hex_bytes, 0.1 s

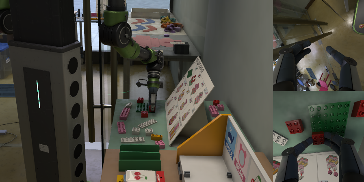R 91 647 1411, 0 100 3, 4 -3 100, 26, tips 0 -22 144, 12 21 146, -12 21 146. L -314 483 1644, 31 85 43, -49 53 -69, 41, tips 0 29 145, 12 -28 147, -12 -28 147. Base. Camera 1436, 1 37 93, 100 -2 0

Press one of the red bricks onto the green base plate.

7FB8067FF800800800C7A8007EC80180080F80180080F801800800800800800800AD1800800800800800800800800800800800800
